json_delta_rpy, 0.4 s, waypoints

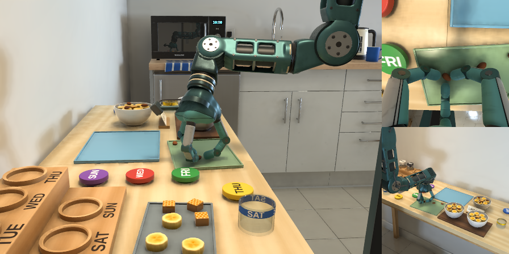R 371 84 827, 0 0 -100, -24 -97 0, 23, tips 0 -19 136, 17 10 137, -17 10 137. Base. Camera 248 832 1109, 18 -95 -26, -98 -18 0

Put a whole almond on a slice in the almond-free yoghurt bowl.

{"arm": {"position": {"x": 0.8, "y": 0.3, "z": -3.5}, "rotation": {"roll": 0.0, "pitch": -0.1, "yaw": 0.0}, "grip": 0.08, "thumb": {"thumb_x": 0.0, "thumb_y": 4.7, "thumb_z": -0.2}, "index": {"index_x": -4.5, "index_y": -2.3, "index_z": -0.3}, "middle": {"middle_x": 4.6, "middle_y": -3.3, "middle_z": -0.3}}}
